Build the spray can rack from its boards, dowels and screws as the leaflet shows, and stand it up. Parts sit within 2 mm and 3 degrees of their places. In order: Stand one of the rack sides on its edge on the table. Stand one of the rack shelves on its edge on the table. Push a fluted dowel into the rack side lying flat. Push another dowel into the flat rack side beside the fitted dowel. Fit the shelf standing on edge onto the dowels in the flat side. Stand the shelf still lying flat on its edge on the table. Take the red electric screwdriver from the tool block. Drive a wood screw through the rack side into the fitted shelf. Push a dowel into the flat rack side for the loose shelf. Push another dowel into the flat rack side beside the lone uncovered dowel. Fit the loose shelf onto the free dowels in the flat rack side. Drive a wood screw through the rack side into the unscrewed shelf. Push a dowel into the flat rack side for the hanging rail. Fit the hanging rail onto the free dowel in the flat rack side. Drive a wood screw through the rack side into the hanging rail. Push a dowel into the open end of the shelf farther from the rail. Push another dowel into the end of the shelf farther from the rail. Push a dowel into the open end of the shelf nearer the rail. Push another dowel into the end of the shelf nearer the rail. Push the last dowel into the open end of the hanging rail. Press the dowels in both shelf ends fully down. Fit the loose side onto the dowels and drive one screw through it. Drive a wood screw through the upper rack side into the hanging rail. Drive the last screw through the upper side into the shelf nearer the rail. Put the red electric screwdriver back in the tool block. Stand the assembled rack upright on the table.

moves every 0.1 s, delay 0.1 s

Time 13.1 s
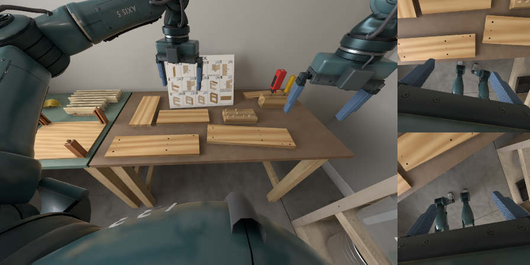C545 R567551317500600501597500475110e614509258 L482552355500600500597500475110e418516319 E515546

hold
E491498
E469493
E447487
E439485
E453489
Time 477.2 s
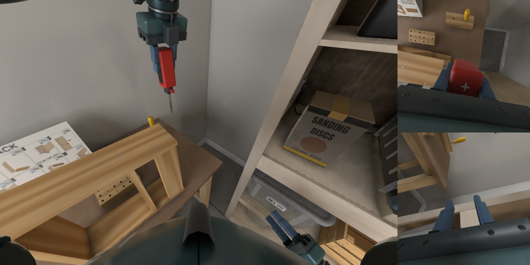C542 R557626287451499587501400500040e564590176 L466536359481596521575500566042e424495295 E500542

L464538519500498500500e478516505
L465538519499498500500e482517505
L465538519500498500500e483518505
L464538519500498500500
L464537519500498500500
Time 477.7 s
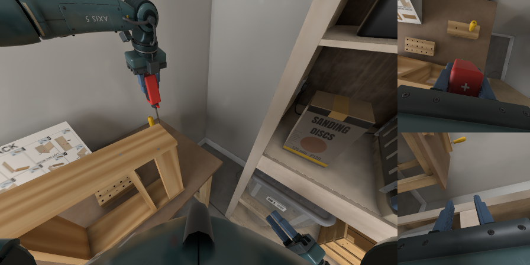C542 R557626287451499587501400500040e564590176 L449555368481596521573500568042e415502297 E500542

L465537519500497500500
L465537519500497500500
L465538519500498500500
L464537518500498500500
L465537518500498500500
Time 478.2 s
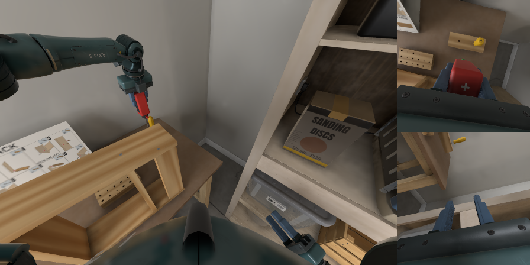C542 R557626287451499587501400500040e564590176 L431575378481596519570500571042e409514300 E500542

L465536518500498500500
L469533517500498500500
L473528515
L479523512500499500500
L484517509500499500500
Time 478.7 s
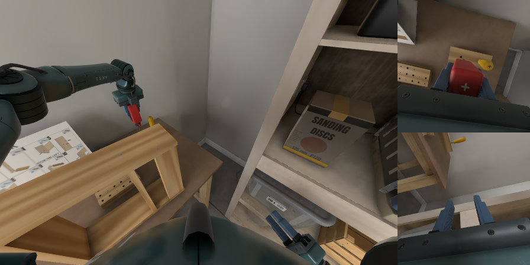C542 R557626287451499587501400500040e564590176 L414593387480596518568500574042e410528304 E500542

L489511506
L494506504
L498502502
hold
hold
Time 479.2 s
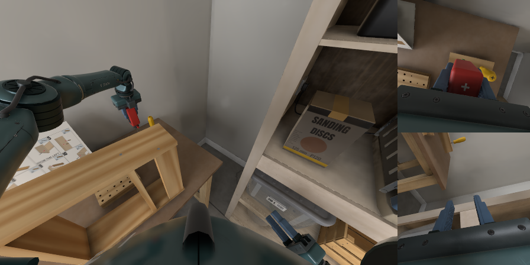C542 R557626287451499587501400500040e564590176 L410598390480596518567500574042e413534306 E500542

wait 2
L502500498
L504501497
L505501497
L504500498
L503500499
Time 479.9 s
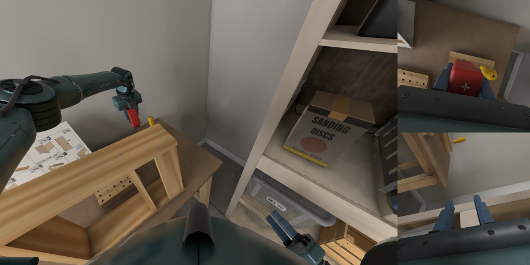C542 R557626287451499587501400500040e564590176 L411598389480596518567500574042e412533305 E500542

L502499499
L502499499
hold
hold
L500499500
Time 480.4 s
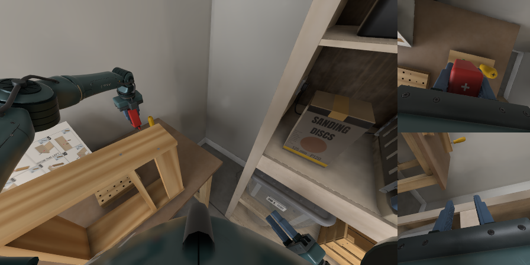C542 R557626287451499587501400500040e564590176 L412599388480596518567500574042e412533305 E500542

L500500500
L500503500
L501507500
L500510500
L500509500
L500505500
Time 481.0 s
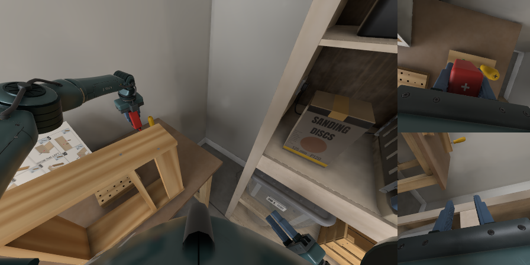C542 R557626287451499587501400500040e564590176 L412602389480596518567500574042e412535306 E500542

hold
hold
hold
L500503500
L500508500
L501516500
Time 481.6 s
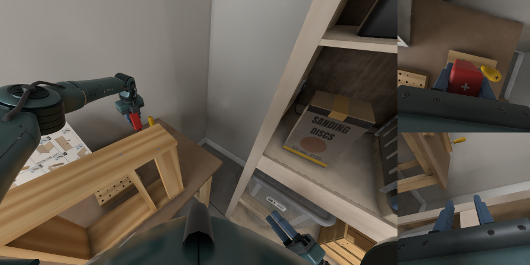C542 R557626287451499587501400500040e564590176 L412604389480596518567500574042e412536306 E500542

L501521500
L500523500
L500522500
L501517500
L501512500500500500533
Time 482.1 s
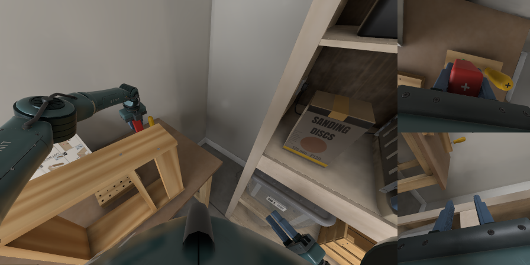C542 R557626287451499587501400500040e564590176 L413615389480596518567500574042e415542307 E500542

L500505500
hold
hold
L500500499
hold
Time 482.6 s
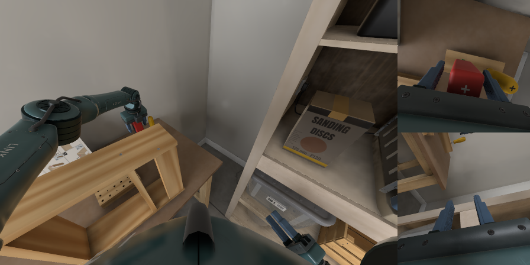C542 R557626287451499587501400500040e564590176 L413618389480596518567500574075e416545307 E500542

hold
hold
L502489498
L505475496
L507459492e484466495
L510451487
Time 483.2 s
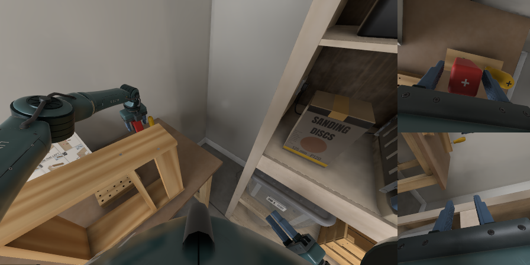C542 R557626287451499587501400500040e564590176 L413613388480596518567500574075e413541306 E500542

L507450478
L504455469
L501461465
L501466467
L500473472
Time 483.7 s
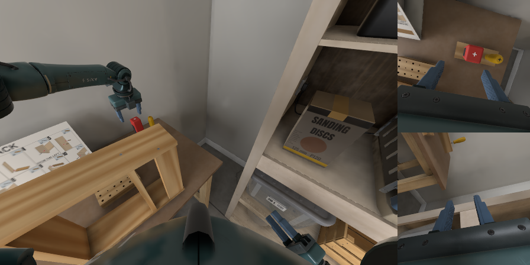C542 R557626287451499587501400500040e564590176 L417589376480596518567500574075e400521298 E500542

L500479478
L500486485
L500491491
L500496496
hold
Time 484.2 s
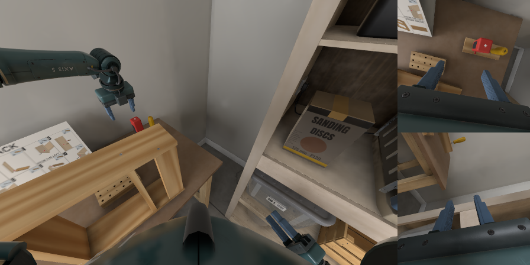C542 R557626287451499587501400500040e564590176 L416579366480596518567500574075e392515290 E500542

hold
B499500501
B496503505
B490509513
B483515522
B476521532
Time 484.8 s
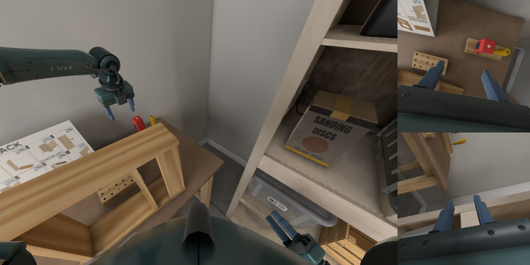C542 R557626286451499587502400500040e563590175 L416579365480596517567501574075e390515287 E500542

B470526540
B465530546
B461532550
B458534553
B458535555
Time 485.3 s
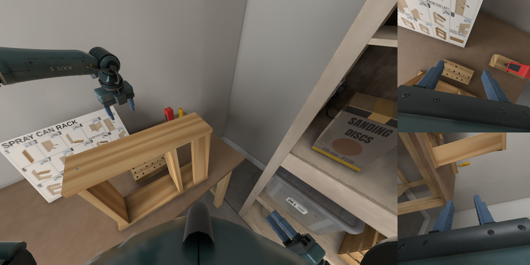C542 R557626286451499587501400500040e564590176 L416579365480596518567500574075e392515290 E500542

B459534554
B461532551
B465529546
B470525540
B475521532
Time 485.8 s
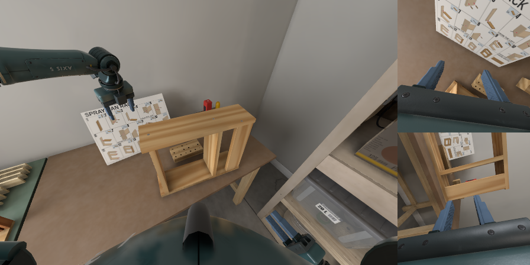C542 R557626287451499587501400500040e564590176 L417579365480596518567500574075e392515290 E500542

B482516524
B489510515
hold
hold
hold
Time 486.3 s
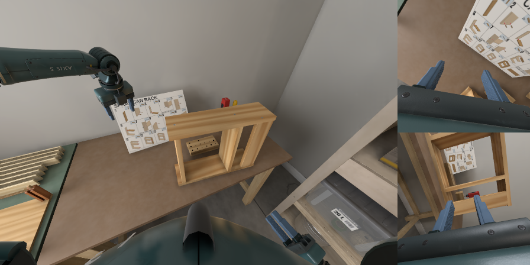C542 R557626287451499587501400500040e564590176 L417579365480596518567500574075e392515290 E500542

hold
hold
hold
hold
R498499506498501505510
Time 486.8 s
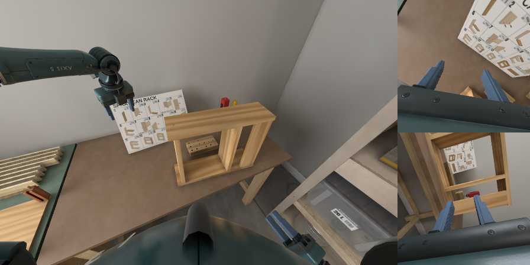C542 R557626287451499587501400500040e564590176 L416579365480596518567500574075e392515290 E500542

R495497514495501510500
R491495523492502517500
R489494530490503522500
R488493533489503525500
R488493534489503526500
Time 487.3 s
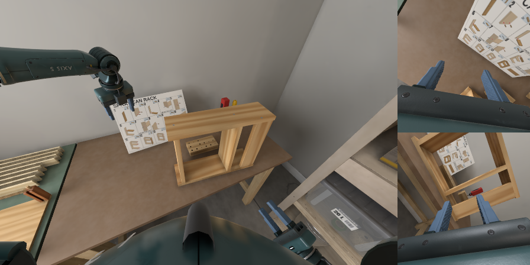C542 R554624295454497589524403510050e567593180 L416579365480596518567500574075e392515290 E500542

R488493533489503526500
R488494533489503525500
R488494533489503525500
R488494533489503525500
R488494533488503525500
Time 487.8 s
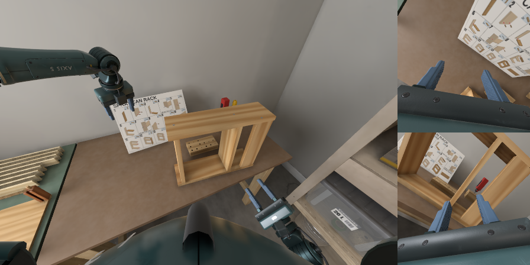C542 R547621313460495592565428524050e572601191 L416579365480596518567500574075e392515290 E500542

R488494533488503525500
R488494533489503525500
R488495532489503524500
R490495529490503522500
R491496525491503519500
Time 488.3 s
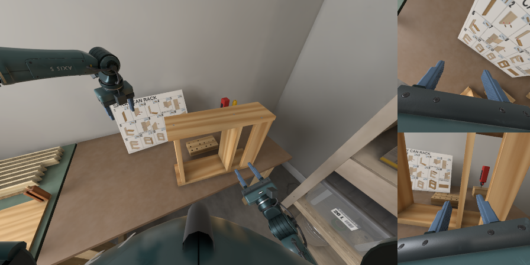C542 R541618330467497594590470530050e576608205 L416579365480596518567500574075e392515290 E500542

R493496520493502515500
R494497516495501512500
R496498511497501508500
R498499507498501505500
hold
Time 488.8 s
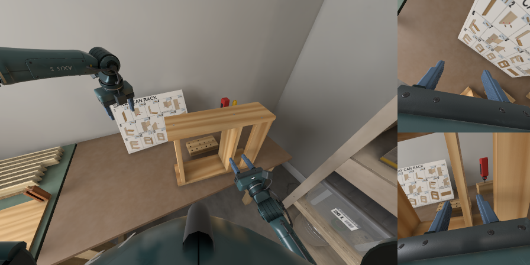C542 R537616340471499596596498529050e574612215 L416579365480596518567500574075e392515290 E500542

hold
R500500500500500500500
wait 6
R499500506
R497499513
R493499522500500501500
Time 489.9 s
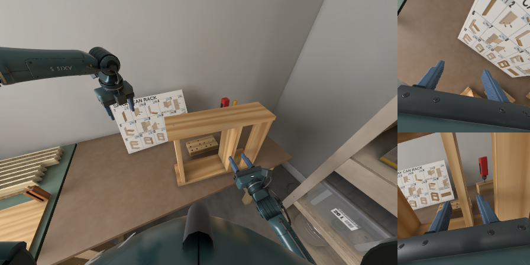C542 R537616341471500596596500529050e574612217 L416579365480596518567500574075e392515290 E500542

R491499528
R490499532
R491498532500501500500
R492499527
R493499521
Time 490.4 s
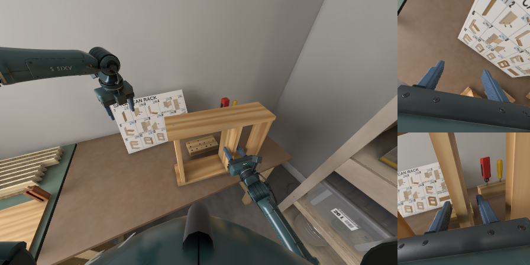C542 R533615356472499596596501528050e571615231 L416579365480596518567500574075e392515290 E500542

R496500512
hold
hold
R500499500500500501460
R500500500500500501460
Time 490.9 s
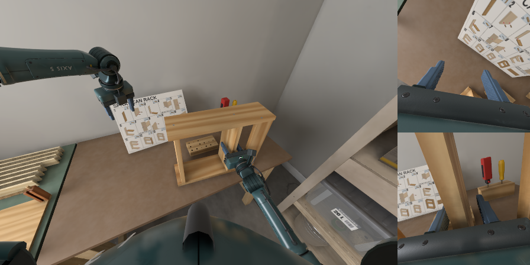C542 R531615361472499596596501528050e569615237 L416579365480596518567500574075e392515290 E500542

R500500500500500500460
R500500500500500500463
hold
R501500500
hold
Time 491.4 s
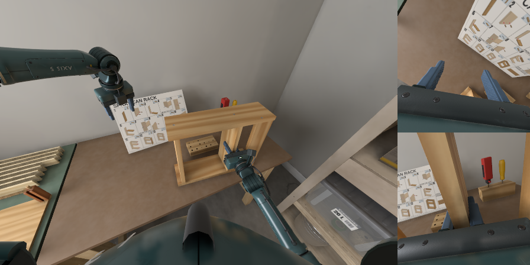C542 R530615361472499596596501528018e569615237 L416579365480596518567500574075e392515290 E500542

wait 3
R501486500501500496500
R500471500502500492500
R497451500506500483500
R495440500510499477500
R495437499511498475500
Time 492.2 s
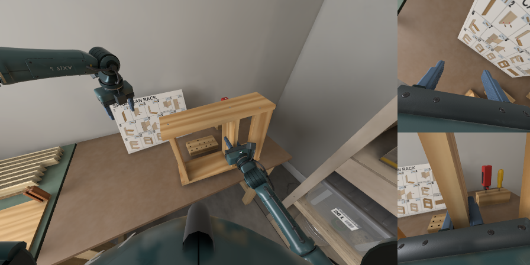C542 R529601361472502596594479527018e578612241 L416579365480596518567500574075e392515290 E500542

R496443499510499474500e536480530
R496450499511499474500e530479529
R495457499511499475500e523480526
R495466499510499476500e520481523
R495473499510499476500e516483520
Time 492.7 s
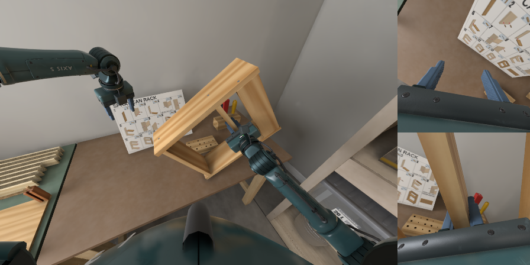C542 R527581360471502596573436523018e592603254 L416579365480596518567500574075e392515290 E500542

R496480499510499476500e512485516
R495487498509499477500e510488512
R495497497509500478500e507491508
R495505498509500478500
R496513498507500479500
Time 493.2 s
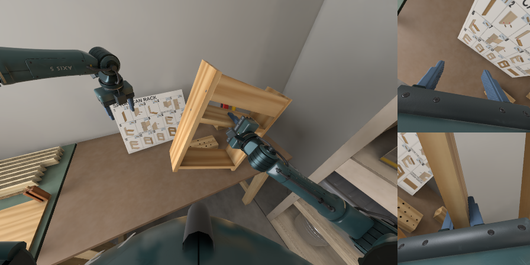C542 R525577359471500596534407510018e599595262 L416579365480596518567500574075e392515290 E500542

R496517498506499481500
R497520498506499484500
R497520498505499486500
R498516498502500491500
R499511498501501496527
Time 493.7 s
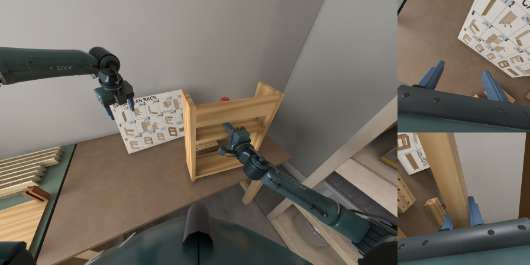C542 R523589359470501596501400501018e599595261 L416579365480596518567500574075e392515289 E500542

R500505498
R500506499
hold
hold
hold
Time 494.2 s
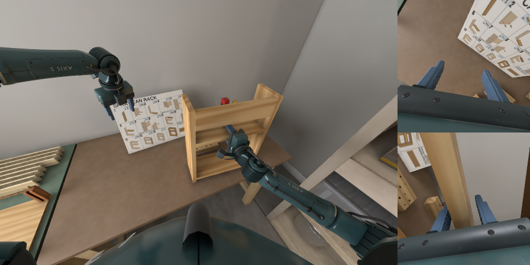C542 R523590359471500596501400500045e598596260 L416579365480596518567500574075e392515290 E500542

hold
hold
hold
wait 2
R503500493
R505500484
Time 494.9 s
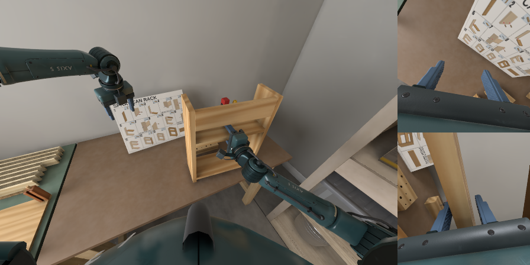C542 R523590359471500596500400500045e598596260 L416579365480596518567500574075e392515290 E500542

R509499470
R512499461e521492472
R513500456
R512500457
R509500466
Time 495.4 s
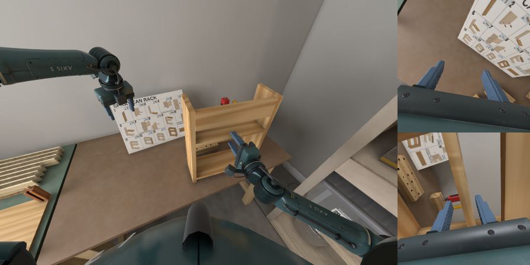C542 R529591341471500596500400500045e606594249 L416579365480596518567500574075e392515290 E500542

R507499477
R504500488
R501500496
hold
hold
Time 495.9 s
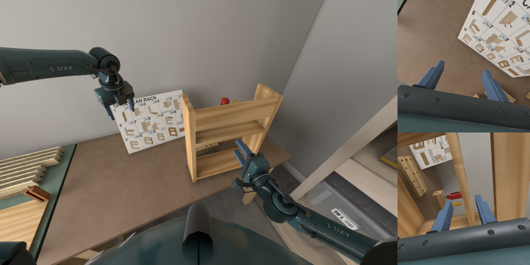C542 R531590333471500596501400500045e611591240 L416579365480596518567500574075e392515290 E500542

hold
hold
hold
hold
hold
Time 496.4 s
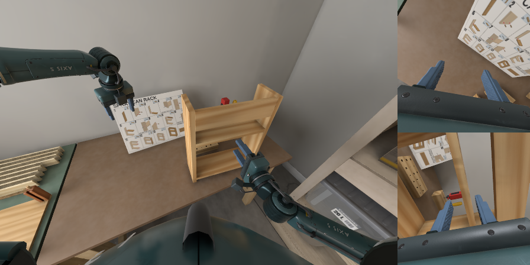C542 R531590333471500596500400500045e611591240 L416579365480596518567500574075e392515290 E500542

hold
hold
hold
hold
hold
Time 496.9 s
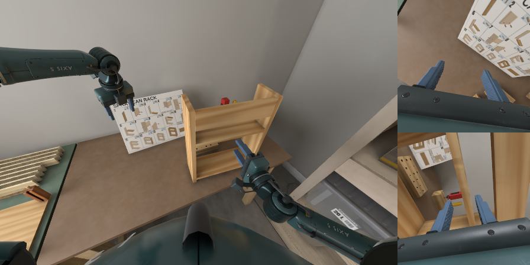C542 R531590333471500596500400500045e611591240 L416579365480596518567500574075e392515290 E500542

done
